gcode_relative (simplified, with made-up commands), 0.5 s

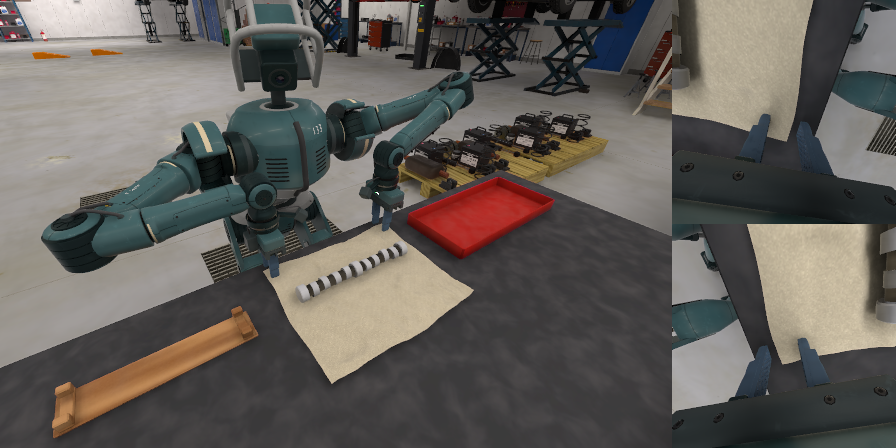R 276 -166 17, -1 1 -100, 100 -2 -1, 34. L 275 175 18, 0 -1 -100, -100 0 0, 34. Base. Camera 818 -335 525, -69 45 -57, 54 84 1

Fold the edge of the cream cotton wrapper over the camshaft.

T1 G91 G1 X1.8 Y-0.4 Z-3.8 A0.1 B0.0 C0.4 S0.4
T2 G91 G1 X2.3 Y0.4 Z-4.2 A0.2 B0.0 C0.0 S0.0
